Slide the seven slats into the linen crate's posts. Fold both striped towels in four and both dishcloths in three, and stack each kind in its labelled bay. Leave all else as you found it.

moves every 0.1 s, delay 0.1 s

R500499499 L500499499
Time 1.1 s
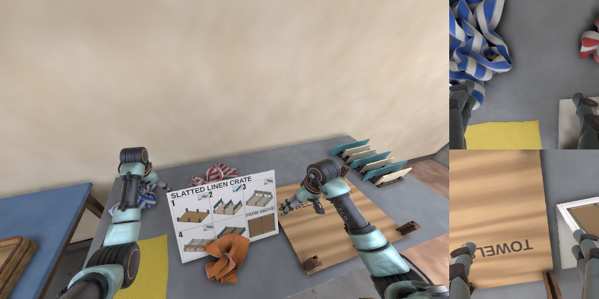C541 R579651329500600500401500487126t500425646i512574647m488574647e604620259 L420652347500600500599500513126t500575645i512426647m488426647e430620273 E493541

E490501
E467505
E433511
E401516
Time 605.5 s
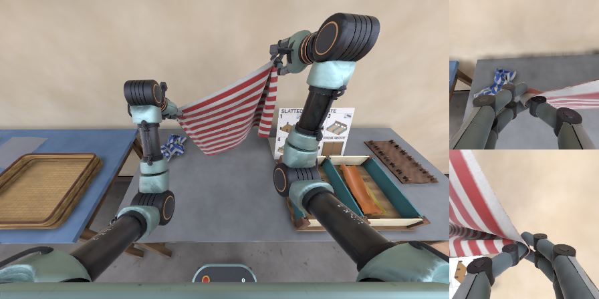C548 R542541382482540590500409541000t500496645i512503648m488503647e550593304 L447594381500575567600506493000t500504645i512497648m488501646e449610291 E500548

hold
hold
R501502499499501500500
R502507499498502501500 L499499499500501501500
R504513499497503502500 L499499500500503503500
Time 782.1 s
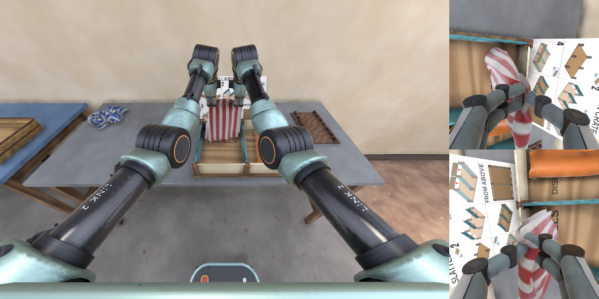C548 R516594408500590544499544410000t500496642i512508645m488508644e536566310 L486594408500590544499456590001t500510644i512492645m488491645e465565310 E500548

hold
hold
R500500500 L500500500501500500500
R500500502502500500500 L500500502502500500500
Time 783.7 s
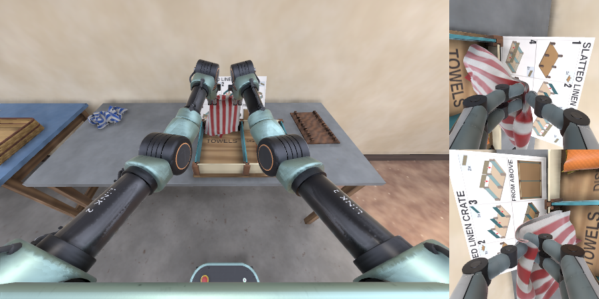C548 R515597422500574567499567426000t500496642i512507645m488508644e536572309 L486597423500575567499433575001t500510644i512492645m488491644e465571309 E500548

R500504509509500500500 L499504509509500500500
R500505504508500500500 L500505505507500500500
R500508500 L500508501
R500510498500500500500 L500510498
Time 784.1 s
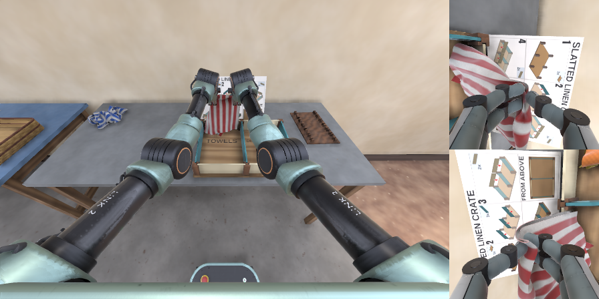C548 R515599427501566575499575434000t500496642i512507645m488508644e536575307 L486599427500566575499425566001t500510644i512492644m488491644e465575307 E500548

R500510497 L500510496499500500500
R500507497499500500500 L500508496
R500504497
hold
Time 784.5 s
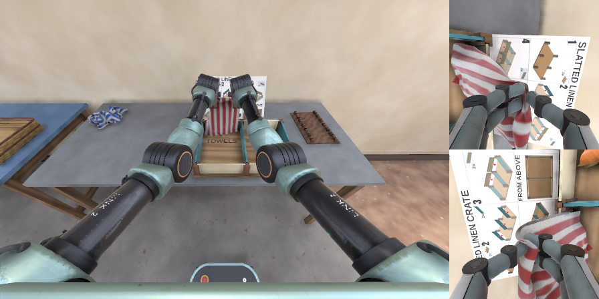C548 R515603426501567575499575433000t500496642i512507645m488508644e535577307 L486603426500567575499425567001t500510644i512492644m488491644e465577307 E500548

R500499498
hold
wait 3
R500497499 L500498499
R500493499e500492501 L500494499e499493501
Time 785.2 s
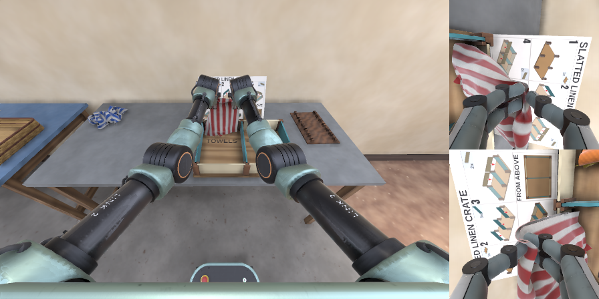C548 R515603426500567574499574433000t500496642i512507645m488508644e535578307 L486603426500567575499425567001t500510644i512492644m488491644e465578307 E500548

R500488498e501486501 L500488498e499487501
R500482498e500481501 L500482498e499482500
R500478498e500478501 L500478498e500478501
R500474498e501475501 L500474498e500475501
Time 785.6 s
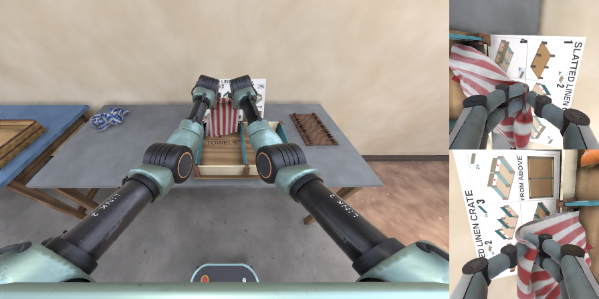C548 R515603426501567574499574433000t500496642i512507645m488508644e535578307 L486603426500567575499425567001t500510644i512492644m488491644e465578307 E500548

R500470499e500472502 L500469499e500473502
R500472498e501474502 L500472498e499474501
R500475498e501475501 L500475498e499476501
R500477498e501475501 L500477498e499476501
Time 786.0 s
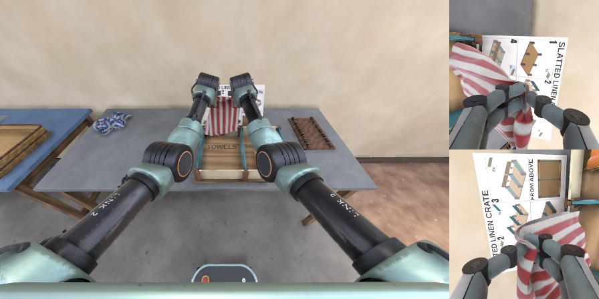C548 R515601426501567574499574433000t500496642i512507645m488508644e535577307 L486601426500567575499425567001t500510644i512492644m488491644e465577307 E500548

R500477499e501475501 L500476499e499475501
R501478498e501475501 L500477499e499475501
R501476498e501475501 L499476498e499475501
R500475498e501474501 L499475498e499475501
